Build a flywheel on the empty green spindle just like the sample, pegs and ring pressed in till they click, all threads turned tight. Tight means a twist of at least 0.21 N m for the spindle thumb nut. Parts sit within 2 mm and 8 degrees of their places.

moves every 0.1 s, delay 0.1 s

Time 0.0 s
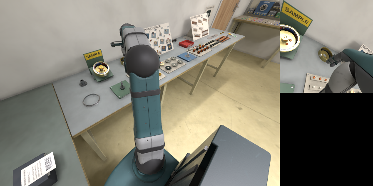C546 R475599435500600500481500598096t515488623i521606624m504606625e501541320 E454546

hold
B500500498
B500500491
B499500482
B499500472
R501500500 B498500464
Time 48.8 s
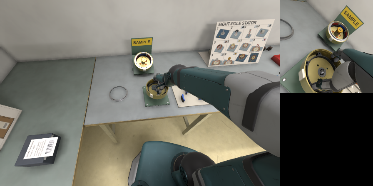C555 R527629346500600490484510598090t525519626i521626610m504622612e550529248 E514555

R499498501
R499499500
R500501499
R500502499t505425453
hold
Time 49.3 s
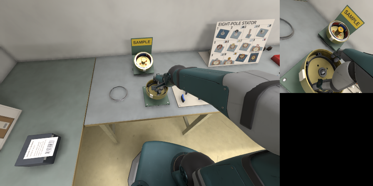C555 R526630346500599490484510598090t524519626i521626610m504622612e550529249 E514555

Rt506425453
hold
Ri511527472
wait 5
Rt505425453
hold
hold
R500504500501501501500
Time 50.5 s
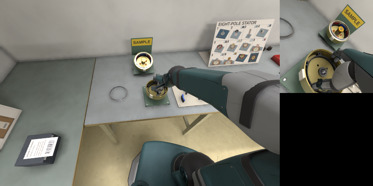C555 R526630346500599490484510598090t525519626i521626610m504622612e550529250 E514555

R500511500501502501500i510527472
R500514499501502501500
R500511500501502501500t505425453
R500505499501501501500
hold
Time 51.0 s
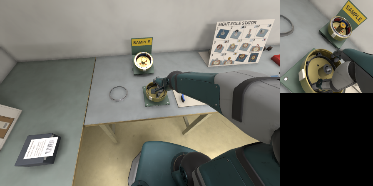C555 R526636346497600491487508599090t525519626i521626610m504622612e549529253 E514555

R500500499m484533473
Rt505425453
R500500500
R500500500500500500500t507429466i510518486m484523487
R500500501501500500500t503437479i509500504m485509504
R500500502502500500500t501443483i508490510m486501507
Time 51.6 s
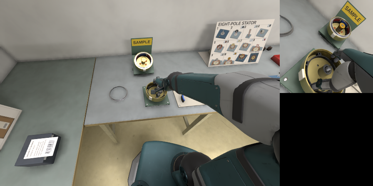C555 R526636347497600493487506599090t525516628i522622614m503618616e549529253 E514555

R499502501t501443480i507493506m487505505
R500504499499500500500t501443475i504504499m489515495
R500504497t500443471i504516490m489526485
R499504496498500500500t501446473i502511494m491520491
R499504496t500447472i499516491m492527485
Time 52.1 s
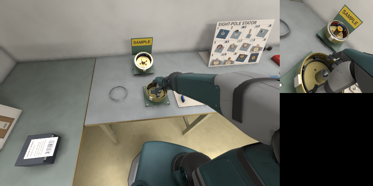C555 R526635349496600497486502599089t522505627i528611621m497607624e549529253 E514555

R500503497498500500500t500451476i500509496m496524490
R499503498t499450473i499515492m497530485
Rt499452477i496511495m498527489
R499503499498499499500t500452476i494513493m499529487
R499503500498498499500t500454479i496511495m501527489
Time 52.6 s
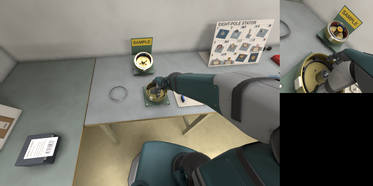C555 R525635349497600498486502599090t519504627i524610622m499607623e549529254 E514555

R498502500498498499500i495511494m501528489
R497502500498498499500t501457482i496508496m501526492
R497502500499498499500i497507497
R497502501499498499500t502470490i500501500m502514497
R498503501499498499500t501486497i502497502m502505499
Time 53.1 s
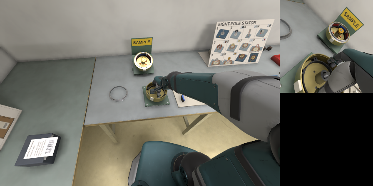C555 R525635350498600498483501598091t515502626i519609623m502606625e549529254 E514555

R497503502500498499500t501499500i502492503m502500500
R497503502t501510501i501486504m502496500
R497502502499498499500t501523500i500481504m501493501
Rt501536497i499477503m501488501
R499500501500499499500t501526496
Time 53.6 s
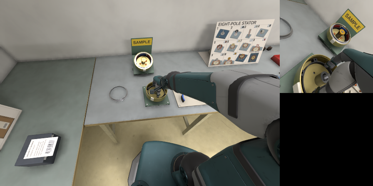C555 R524635351500600499480501598054t516521626i520583629m504597626e548529255 E514555

R499491500t499484498i501511497m500490499
R500480500500500500500t499464499i501521496m500504499
R500475500t499463498i501521496
R500478500t500483499i501513497
R500486500t500497500i500508497
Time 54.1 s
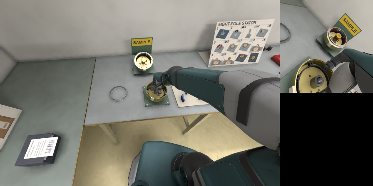C555 R524627351500600499480501598085t515494624i521593628m504596626e549529250 E514555

R500493500i500506498
Ri500505498
Ri500505498
hold
Ri501505498
hold
Ri500505498m500496499
Rt500497500i497507498m500477493
Rt500494499i495509497m501454474
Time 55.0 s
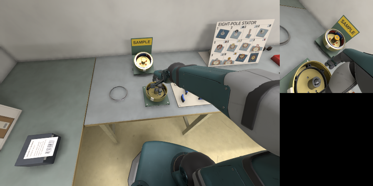C555 R524625351500600499480501598083t515496625i521596627m504594625e550529249 E514555

Rt500492499i495509497m501455458
Ri498506498m499472460
Rm499488477
Ri498503499m501498493
Rm501499494
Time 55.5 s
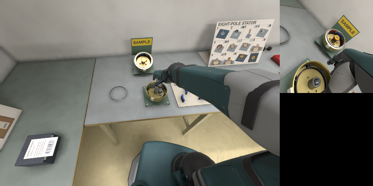C555 R524625351500600499480501598071t515488623i517605624m505544579e550529249 E514555

Rm501500495
hold
R500499500
R500495500e500495500
R500491500e500490500
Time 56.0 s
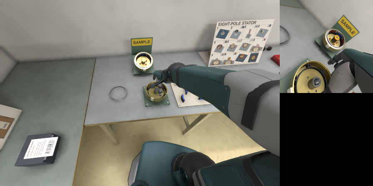C555 R524625351500600499480501598072t515488623i515606624m506544574e550529249 E514555

R500488500e500486501
R500485500e500484500
R500481500e500481500
R500477500e500479499
R500474500e501478498
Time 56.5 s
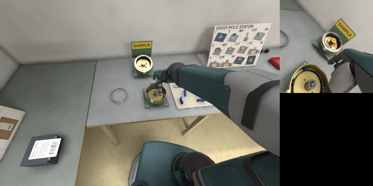C555 R524625351500600499480501598072t515488623i515606624m506544574e550528249 E514555

R500475500e501478498
R500476500e500479499
R500478500e500479499
R500479500e500479500
R500479500e500479500
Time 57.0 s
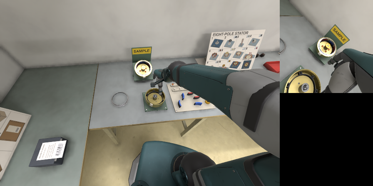C555 R524623351500600499480501598072t515488623i515606624m506544574e550528248 E514555

R500479500e500479500
R500480500e500479500
R500479500e500479500
R500479500e500479500
R500480500e500479500
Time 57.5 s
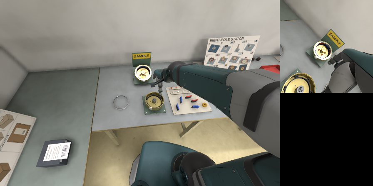C555 R524623351500600499480501598072t515488623i515606624m506544574e550528248 E514555

R500479500e500479499
R500479500e500479499
R500479500e500479500
R501480500e500479500
R501480500e500479500
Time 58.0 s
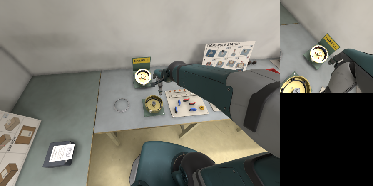C555 R524623351500600499480501598072t515488623i515606624m506544574e550528248 E514555

R500480500e500479500
R500478500e500479499
R500479500e500479500
R500480500e500479500
R500479500e500479500
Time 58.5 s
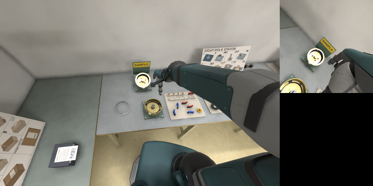C555 R524623351500600499480501598072t515488623i515606624m506544574e550528248 E514555

R500479500e500479500
R500479500e500479500
R500479500e500479500
R500479500e500479500
R500480500e500479500
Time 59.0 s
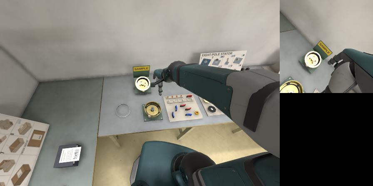C555 R524623351500600499480501598072t515488623i515606624m506544574e550528248 E514555

R500479500e500479500
R500479500e500479500
R500479500e500479500
R500480500e500479500
R500479500e500479500
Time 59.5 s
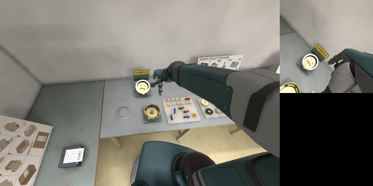C555 R524624351500600499480501598072t515488623i515606624m506544574e550528248 E514555

R500480500e500479500
R500482500e500479501
R500485500e499479503
R500488500e500483502
R500492500e500490501
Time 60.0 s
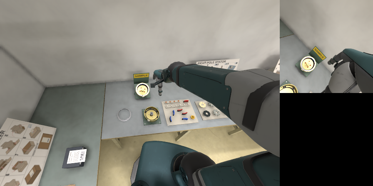C555 R524625351500600499480501598072t515488623i515606624m506544574e550528249 E514555

hold
hold
hold
hold
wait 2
R509498503500502499500t500513502i500494502
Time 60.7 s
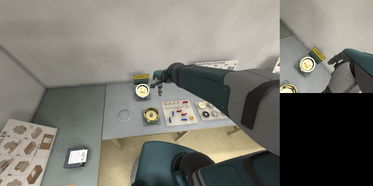C555 R524625351500600499480501598072t515488623i515606624m506544574e550529249 E514555

R518500508501503499500t500518502i500489502
R526515512501505498500t500516501i500489501
R531531514501506498500t500512500i500488500
R534539516501506498500t500511500i500490500
R536540517502506498500t500514500i500488500
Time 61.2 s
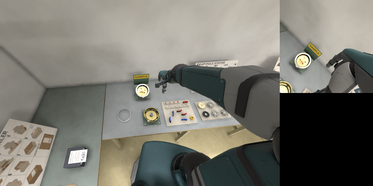C555 R535633356502600500487500599045t515508624i515591625m506544574e549529259 E514555

R537540516502506497500t500513500i500489500
R537540515501506497500t500510500i500489500
R537540516501506497500t500508500i500488500
R537540516502505497500t500508500i500488500
R537541516502505497500t500501499i500496499
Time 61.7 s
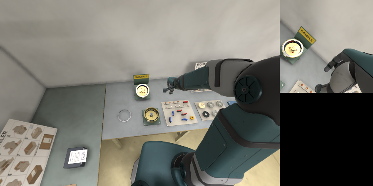C555 R553654365507600501498499600019t515524625i515573626m506544574e551535282 E514555

R536541515501505497500t501515496i501484496m500500498
R536540516501505497500t500503499i500495499m500499500
R536540516501504497500t502516496i502484496m500500498
R536540515501504497500t500496502i499503502m500500501
R536540515501504497500t501506499i501494499m500500499
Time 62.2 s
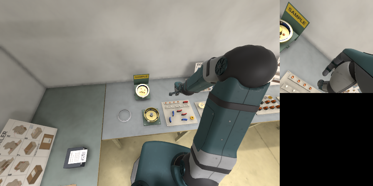C555 R571676373511599501506498600000t516537622i517557623m506543573e560548304 E514555

R536540515501503497500t499493502i499507502m500500501
R536541516501503497500t499495501i499505501m500500501
R536541516501503497500
R536540515501503497500
R535539515501502497500
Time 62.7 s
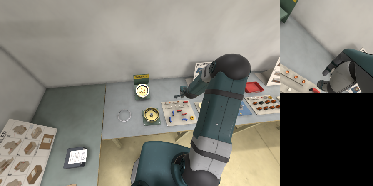C555 R589697381516599501512497599008t515531624i515563625m506544574e571567319 E514555

R535540516501502497500
R534541516501502497500
R532540514501502497500
R522535510
R513529505
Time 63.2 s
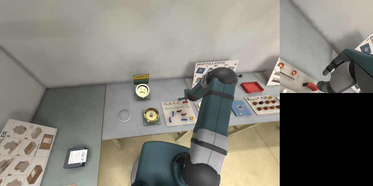C555 R606718389520598501515496599009t515530624i515564625m506544574e581588326 E514555

R505517502
R502507501
hold
R500500500500500500500
hold
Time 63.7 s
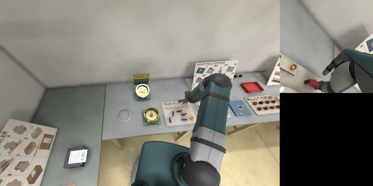C555 R608724390521598501516496599009t515530624i515564625m506544574e582593327 E514555

hold
R503492498
R505487497500501500500
R508495496500502500500
R509508496500502500500
R507510497
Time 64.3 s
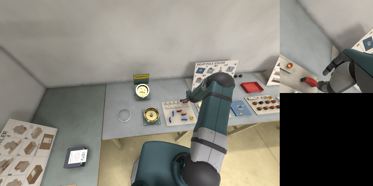C555 R611723389521598500518496598009t515530624i515564625m506544574e583592326 E514555

R504505499
hold
hold
hold
R496502500500492494500
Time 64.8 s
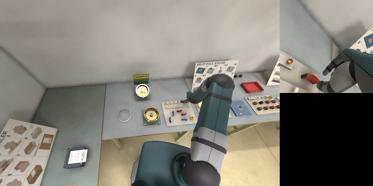C555 R612724389521598500518496598009t515530624i515564625m506544574e584593326 E514555

R491505500500484487500
R489508500500481484500
R491510500500483484500
R495511500500489490500
R497512499499495496500t500504500i500496500
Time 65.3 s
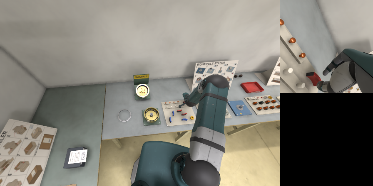C555 R609728389543590509490495599009t515530624i515564625m506544574e581597329 E514555

R499508500
R500503500500500500500t500504500i500496500
R500500500t500504500i500496500
Ri500496500
Rt500503500i500496500
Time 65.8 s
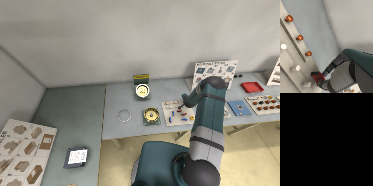C555 R609730389543590509489496599000t515535624i516558625m506544574e581599329 E514555

Rt500504500i501495500
Rt501500500i500499500
Rt501504498i501496498m500500499
Rt501507497i501493497m500500497
R500500500500501501500
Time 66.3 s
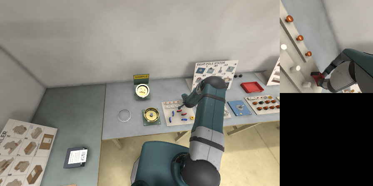C555 R609730389543590509489496599000t516536624i516556625m506544573e581599329 E514555

R502499501500507508500t500507498m500500497
R503499502500515515500m500500497
R504499501500519518500m500500497
R503499500501518516500i501493498m500500497
R501499500501507506500
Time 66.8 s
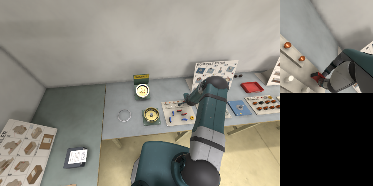C555 R609730389523597501514496599000t515537624i516556625m507544569e583598328 E514555

R499500500500496497500m500500497
R499500500499494496500
hold
Rm500500497
R500500500500500500500
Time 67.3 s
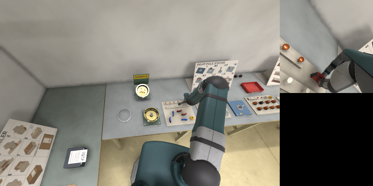C555 R609730389526597501510496599000t515537624i516556625m507544565e583598328 E514555

hold
Rm500501499
R500498500
R499487500
R495475499500499500500
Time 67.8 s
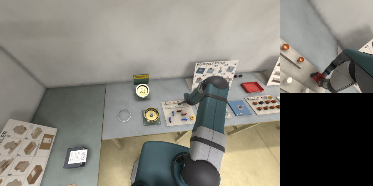C555 R609728389526597501510496599000t515537624i516556625m507545563e582596328 E514555

R481472494501497500500
R465477489501494499500
R455485487500492499500
R451489486500491500500
R449492485500491500500
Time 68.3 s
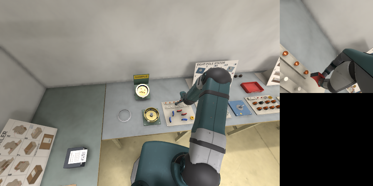C555 R591717384526596505499495600000t515537624i516555625m507545563e573583327 E514555

R448493485501490500500
R447494485501490500500
R447494485501489500500
R448494485501489500500
R447495485500488500500
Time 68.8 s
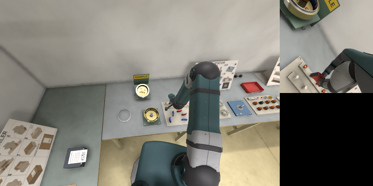C555 R565714376526596512480493598000t515537624i516555625m507545563e559577328 E514555

R447495485500488500500
R447495485501488500500t502507499
R447496484501488500500
R447497484501487500500
R447498485501487500500
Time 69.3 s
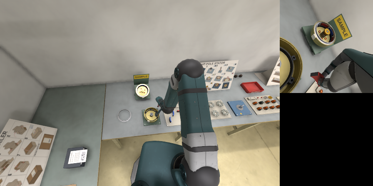C555 R538711368523595519459492591000t516537625i516556625m507545563e542574327 E514555

R448499485501487501500
R455504487500489501500
R465510490500491500500
R479516495
R491518498500498501500
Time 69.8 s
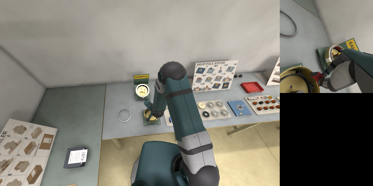C555 R518715363519595524443491582000t516537625i516556625m507545563e529578326 E514555

R496512502
R497505503
R497502502
hold
R500500501
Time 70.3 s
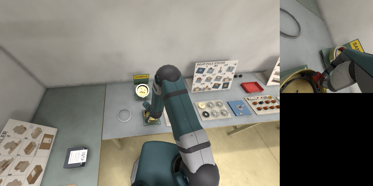C555 R517719364518595524443490582000t516537625i516556625m507545563e527582327 E514555

hold
hold
hold
R500500500502498499500
R499500500503496497500
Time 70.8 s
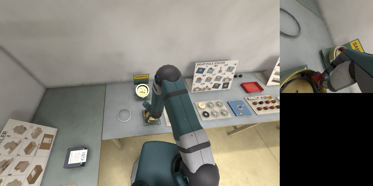C555 R517719364519595525442490581000t516537625i516556625m507545563e527582327 E514555

R499500501504495497500
R499500501503496497500
R500501500502498498500
R500501499
hold
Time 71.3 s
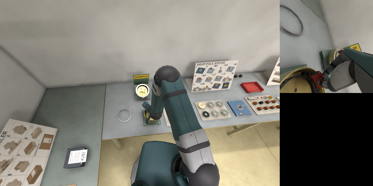C555 R517719364521593530438489577000t516537625i516555625m507545563e527583328 E514555

R500500500t499507497i501494498
hold
hold
hold
R500500500502498499500
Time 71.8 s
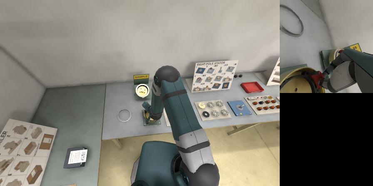C555 R517719364521593530438489577000t516537624i516555625m507545563e527583328 E514555

R500500500505497498500
R499500500505496498500
R499500500505497498500
R500500499503498499500
hold
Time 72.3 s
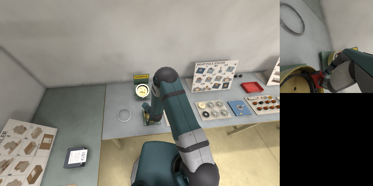C555 R517719364522590538434486573000t516537624i516556625m507545563e526586329 E514555

hold
R500501500
hold
R500500500
hold
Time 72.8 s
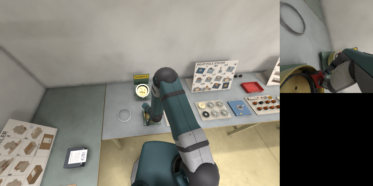C555 R517719364522590538433486573000t516537624i516556625m507545563e526586329 E514555

hold
hold
R501500501
hold
hold
hold
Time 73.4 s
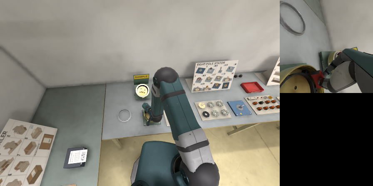C555 R517719364522590538434486573000t516537624i516556625m507545563e526586329 E514555

Rt500503499i501497499
Rt500499500i500499500
Rt500498500i500502500
Rt499497500i499504500
R500500500500500500500t500498500
Rt500498500
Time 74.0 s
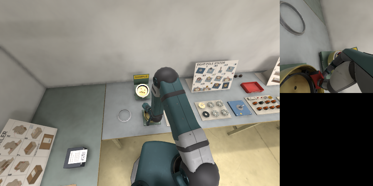C555 R517719364522590538434486573003t516534624i516558625m507545563e526586329 E514555

Rt500499500i500502500m500500502
Rm500501504
Rt499500500m500500505
Rm500498508
Rm499498506
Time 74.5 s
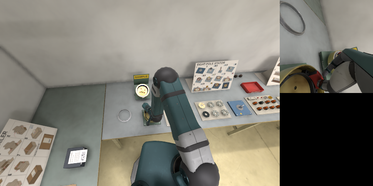C555 R517719364522590538434486573005t515532624i516561625m507545569e526586329 E514555

hold
Rm500500502
Rm500500502
hold
R500496500t500498500i499502500
R500490500
R500489500
